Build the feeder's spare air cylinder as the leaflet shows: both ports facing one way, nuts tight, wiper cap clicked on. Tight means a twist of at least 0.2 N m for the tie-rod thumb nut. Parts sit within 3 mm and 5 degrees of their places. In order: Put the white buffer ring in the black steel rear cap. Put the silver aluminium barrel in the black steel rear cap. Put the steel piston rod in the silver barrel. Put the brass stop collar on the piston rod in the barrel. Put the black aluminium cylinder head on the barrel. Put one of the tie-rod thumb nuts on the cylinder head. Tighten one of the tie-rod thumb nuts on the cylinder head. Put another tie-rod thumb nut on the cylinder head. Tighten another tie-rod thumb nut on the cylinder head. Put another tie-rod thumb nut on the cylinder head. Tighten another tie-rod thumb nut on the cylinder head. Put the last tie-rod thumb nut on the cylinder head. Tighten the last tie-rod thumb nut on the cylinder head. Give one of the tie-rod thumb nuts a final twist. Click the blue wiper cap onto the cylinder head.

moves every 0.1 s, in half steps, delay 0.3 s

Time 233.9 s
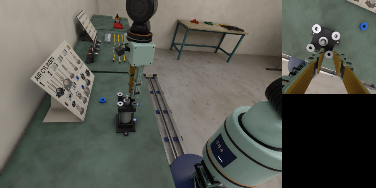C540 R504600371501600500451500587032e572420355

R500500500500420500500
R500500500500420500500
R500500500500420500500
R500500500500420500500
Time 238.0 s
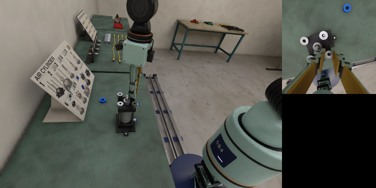C540 R504600371500600500547500588025e572420355

R500500500500580500500
R500500500500582500500
R500500500500582500500
R500500500500580500500
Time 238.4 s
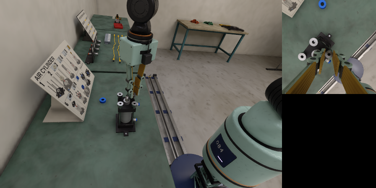C540 R504600371500600500585500552025e572420355

R500500500500580500500
R500500500500580500500
R500500500500580500500
R500500500500580500500
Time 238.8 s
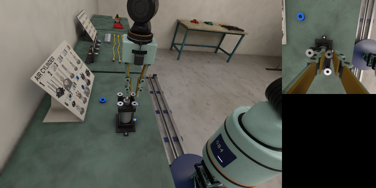C540 R504600371500600500600500494025e572420355

R500500500500580500500
R500500500500580500500
R500500500500576500510
R500500500500550500507
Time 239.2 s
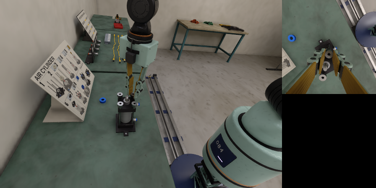C540 R504600371500600500578500438025e572420355

hold
R500500500500502500500
R500500500500496500500
R500500500500468500500
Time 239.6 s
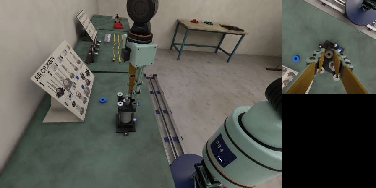C540 R504600371500600500543500410032e572420355

R500500500500438500500
R500500500500422500500
R500500500500418500500
R500500500500418500500
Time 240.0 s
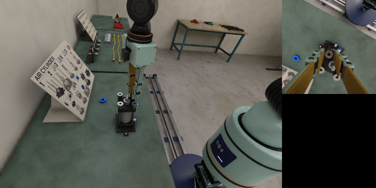C540 R504600371500600500563500422032e572420355

R500500500500420500500
R500500500500420500500
R500500500500420500500
R500500500500420500500
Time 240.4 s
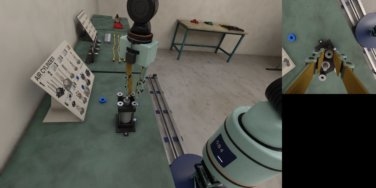C540 R504600371500600500594500465032e572420355

R501500502500420500500
R501500502500420500500
R500500500500420500500
R500500500500420500500
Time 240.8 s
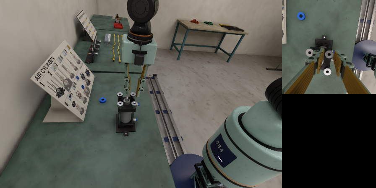C540 R504600371500600500597500525032e572420355

R500500500500420500500
R500500500500420500500
R500500500502420499500
R500500500502420499500
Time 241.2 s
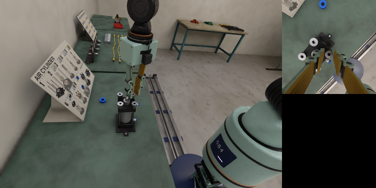C540 R504600371500600499565501576032e572420355

R500500500500420500500
R500500500500420500500
R500500500500420500500
R500500500500420500500
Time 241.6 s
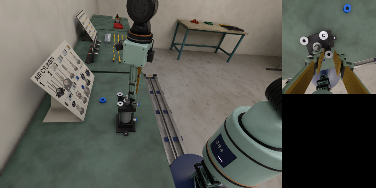C540 R504600371500600500510500600032e572420355

R500500500500420500500
R500500500500420500500
R500500500500420500500
R500500500500420500500
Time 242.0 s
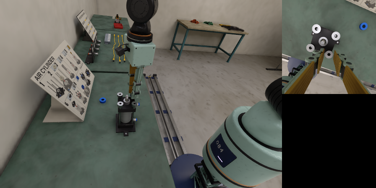C540 R504600371500600500451500587032e572420355

R500500500500420500500
R500500500500420500500
R500500500500420500500
R500500500500420500500
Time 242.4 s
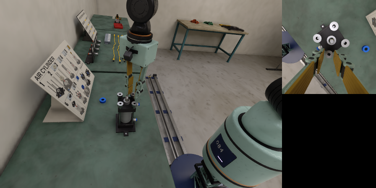C540 R504600371500600500410500543032e572420355

R500500500500420500500
R500500500500420500500
R500500500500420500500
R500500500500420500500
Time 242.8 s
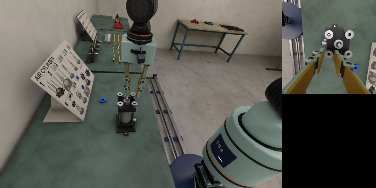C540 R504600371500600500401500484032e572420355

R500500500500420500500
R500500500500422500484
R500500500500446500500
hold
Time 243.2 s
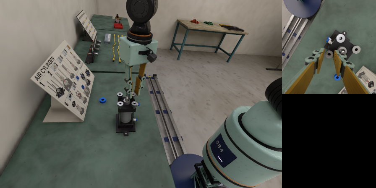C540 R504600371500600500428500430032e572420355

hold
hold
hold
R500500500500534500500
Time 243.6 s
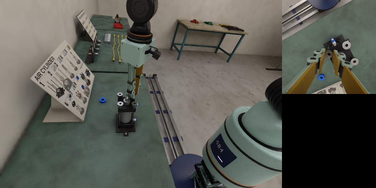C540 R504600371500600500454500411025e572420355

R500500500500568500500
R500500500500582500500
R500500500500582500500
R500500500500584500500
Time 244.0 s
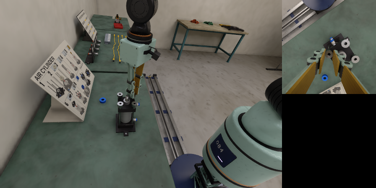C540 R504600371500600500433500426025e572420355

R500500500500582500500
R500500500500582500500
R500500500500582500500
R500500500500582500500
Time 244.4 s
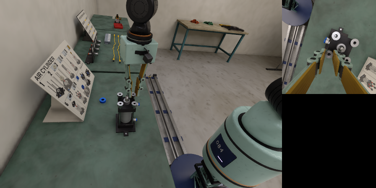C540 R504600371500600500401500487025e572420355

R500500500500582500500
R500500500500582500500
R500500500500582500500
R500500500500582500500
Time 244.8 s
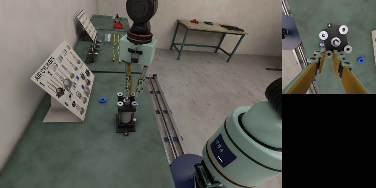C540 R504600371500600500408500540025e572420355

R500500500500582500500
R500500500500582500500
R500500500500582500500
R500500500500582500500
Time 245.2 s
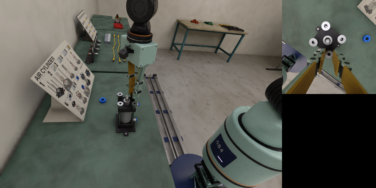C540 R504600371500600500449500586025e572420355

R500500500500582500500
R500500500500582500500
R500500500500582500500
R500500500500582500500
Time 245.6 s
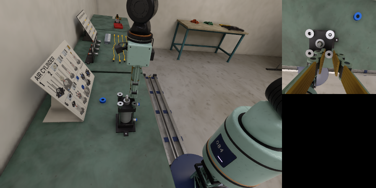C540 R504600371500600500509500600025e572420355

R500500500500582500500
R500500500500582500500
R500500500500582500500
R500500500500582500500
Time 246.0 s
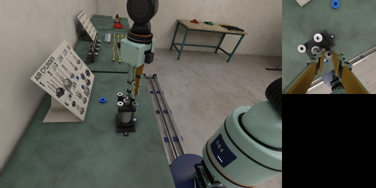C540 R504600371500600500565500576025e572420355

R500500500500582500500
R500500500500572500500
R500500500500562500500
R500500500500556500500
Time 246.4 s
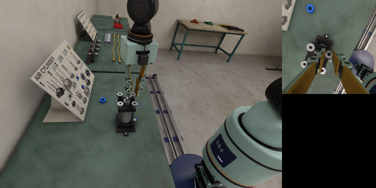C540 R504600371500600500597500524025e572420355

R500500500500556500500
R500500500500556500500
R500500500500556500500
R500500500500556500500
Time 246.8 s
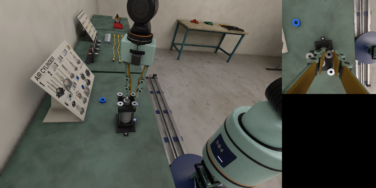C540 R504600371500600500598500480024e572420355

R500500500500558500500
R500500500500560500500
R500500500500558500500
R500498500500552500500
